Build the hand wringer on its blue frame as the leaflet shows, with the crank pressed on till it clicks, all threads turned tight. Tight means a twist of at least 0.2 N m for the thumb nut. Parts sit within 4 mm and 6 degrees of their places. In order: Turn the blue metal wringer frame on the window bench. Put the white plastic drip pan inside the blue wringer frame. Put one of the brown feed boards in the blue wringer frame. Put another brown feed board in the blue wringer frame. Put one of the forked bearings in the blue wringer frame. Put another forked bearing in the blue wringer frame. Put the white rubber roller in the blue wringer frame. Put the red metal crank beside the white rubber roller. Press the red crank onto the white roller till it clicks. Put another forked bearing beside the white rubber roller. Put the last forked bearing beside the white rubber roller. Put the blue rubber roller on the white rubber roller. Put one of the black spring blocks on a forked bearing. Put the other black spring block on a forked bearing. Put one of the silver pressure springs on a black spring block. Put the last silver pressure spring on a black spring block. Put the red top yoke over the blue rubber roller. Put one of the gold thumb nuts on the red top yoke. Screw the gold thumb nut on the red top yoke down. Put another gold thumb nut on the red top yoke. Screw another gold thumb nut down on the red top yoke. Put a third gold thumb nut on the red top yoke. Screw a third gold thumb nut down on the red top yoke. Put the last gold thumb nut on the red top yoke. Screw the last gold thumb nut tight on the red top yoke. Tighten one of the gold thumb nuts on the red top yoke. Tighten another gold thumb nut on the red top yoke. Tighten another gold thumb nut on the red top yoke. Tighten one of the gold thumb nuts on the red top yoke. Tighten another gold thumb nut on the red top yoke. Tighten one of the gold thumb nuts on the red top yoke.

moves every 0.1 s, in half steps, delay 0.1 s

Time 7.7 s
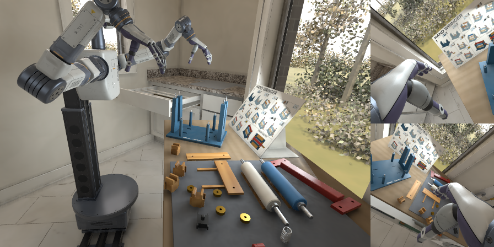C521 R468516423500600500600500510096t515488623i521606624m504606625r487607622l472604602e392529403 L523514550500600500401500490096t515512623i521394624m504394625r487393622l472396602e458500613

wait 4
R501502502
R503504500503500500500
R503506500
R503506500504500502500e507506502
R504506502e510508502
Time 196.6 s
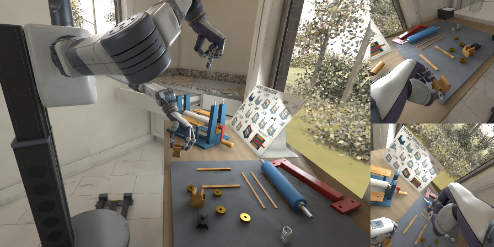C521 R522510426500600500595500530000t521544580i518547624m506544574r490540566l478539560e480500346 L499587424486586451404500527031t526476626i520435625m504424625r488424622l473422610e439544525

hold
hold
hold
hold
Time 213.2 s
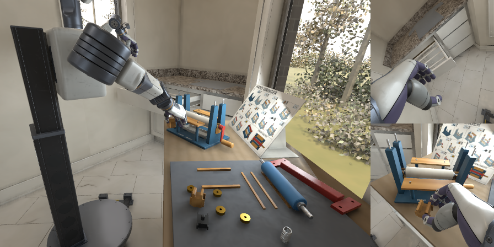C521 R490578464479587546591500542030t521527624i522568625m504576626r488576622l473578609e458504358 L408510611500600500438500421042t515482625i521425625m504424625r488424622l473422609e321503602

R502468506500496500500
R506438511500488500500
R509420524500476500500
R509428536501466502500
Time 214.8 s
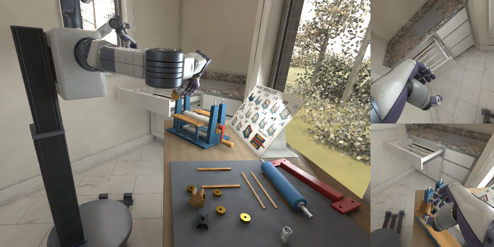C521 R498547492449585513524500597030t521527624i522568625m504576626r488576622l473578609e491512385 L408510611499600500438500421042t515482625i521425625m504424625r488424622l473422609e321503602

R511468548500458503500
R511468548500458503500
R511470548500458500500
R511470548500458500500
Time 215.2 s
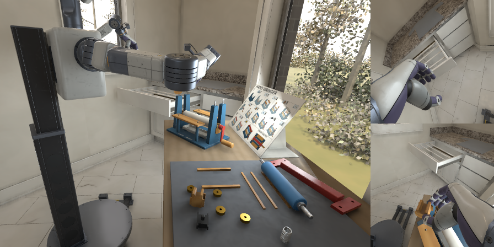C521 R500541500446584498496500600030t521527624i522568625m504576626r488576622l473578609e501515402 L408510611499600500438500421042t515482625i521425625m504424625r488424622l473422609e321503602

R511468548500458500500
R511468548500458503500
R511468548498458501500
R511470548498458501500e519482611
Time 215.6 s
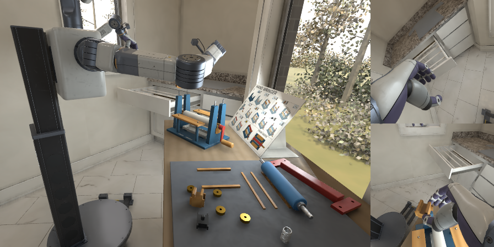C521 R502535509447583483469500595030t521527624i522568625m504576626r488576622l473578609e507516422 L408510611499600500438500421042t515482625i521425625m504424625r488424622l473422609e321503602

R509468549498458501500
R509472549498458501500
R508490548498458501500
R509516542500462500500
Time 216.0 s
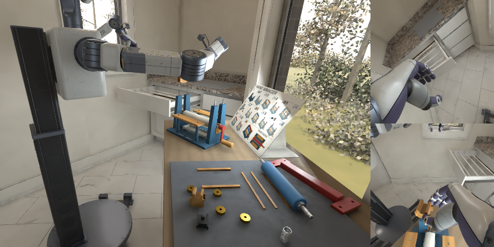C521 R504530517454583468444500583030t521527624i522568625m504576626r488576622l473578609e509512444 L408510611499600500438500421042t515482625i521425625m504424625r488424622l473422609e321503602

R506554529500474500500
R503580513500488500500
R501582502
R502562499e499524496
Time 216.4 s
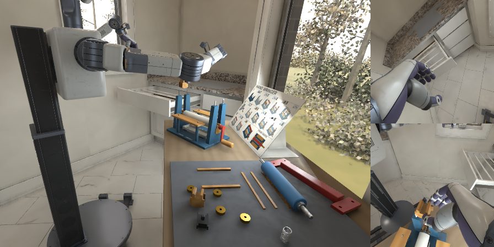C521 R505543521457582463435500576030t521527624i522568625m504576626r488576622l473578609e507517452 L408510611500600500438500421042t515482625i521425625m504424625r488424622l473422609e321503602

R500534500e500510497
Re500504497
hold
hold
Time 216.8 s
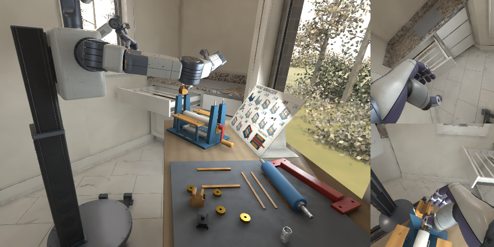C521 R505547521457583463435500576030t521527624i522568625m504576626r488576622l473578609e507518451 L407510611500600500438500421042t515482625i521425625m504424625r488424622l473422609e321503602

hold
hold
hold
R502500499500500503500
hold
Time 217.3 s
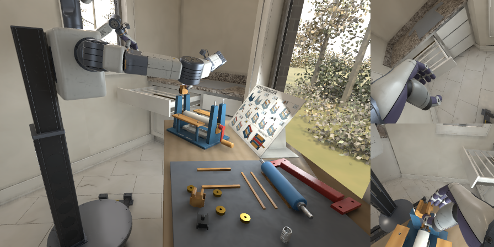C521 R505547521457582463435500576030t521527624i522568625m504576626r488576622l473578609e507518451 L408510611500600500438500421042t515482625i521425625m504424625r488424622l473422609e321503602

R500504497
R499508498
R500512500
R500510500
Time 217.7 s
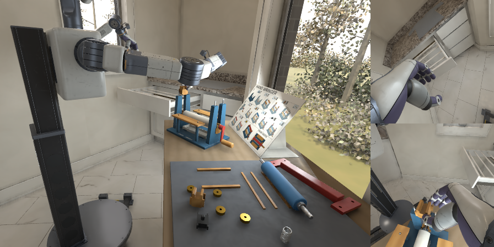C521 R505548520456582463435500576030t521527624i522568625m504576626r488576622l473578609e507519451 L408510611500600500438500421042t515482625i521425625m504424625r488424622l473422609e321503602

R500508500
hold
hold
hold
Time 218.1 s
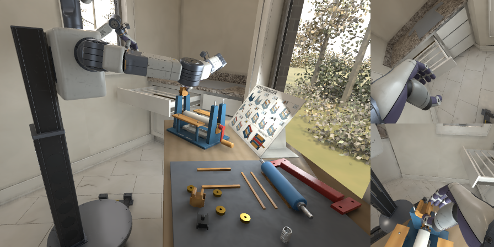C521 R505549520456582463435500576030t521527624i522568625m504576626r488576622l473578609e507519451 L408510611500600500438500421042t515482625i521425625m504424625r488424622l473422609e321503602

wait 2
R501502502
R500506500
R498508501
R498508501
hold
